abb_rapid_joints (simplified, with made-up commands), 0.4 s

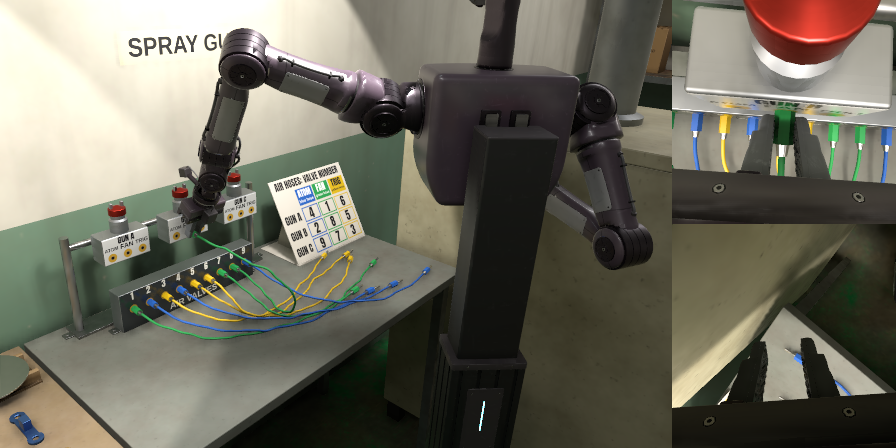R joints -36 11 -10 138 1 -74 110, 355 -172 215, 45 6 -89, -89 12 -44, 28. L joints 25 115 -82 102 -11 -7 132, 278 681 225, 35 35 -87, 71 -71 0, 16. Torso joints 903. Base. Camera -1105 416 846, 91 -8 -40, -7 -100 3
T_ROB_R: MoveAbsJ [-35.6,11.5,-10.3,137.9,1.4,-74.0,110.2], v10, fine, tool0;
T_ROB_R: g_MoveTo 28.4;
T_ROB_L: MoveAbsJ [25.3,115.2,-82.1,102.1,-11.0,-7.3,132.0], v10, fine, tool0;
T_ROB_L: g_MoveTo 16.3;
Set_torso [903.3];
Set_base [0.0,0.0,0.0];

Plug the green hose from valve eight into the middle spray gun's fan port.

T_ROB_R: MoveAbsJ [-35.8,11.4,-10.2,137.9,1.4,-73.9,110.1], v10, fine, tool0;
T_ROB_L: MoveAbsJ [25.3,115.4,-82.2,102.3,-11.0,-7.3,132.0], v10, fine, tool0;
T_ROB_L: g_MoveTo 28.3;
Set_base [-0.1,-0.1,0.0];
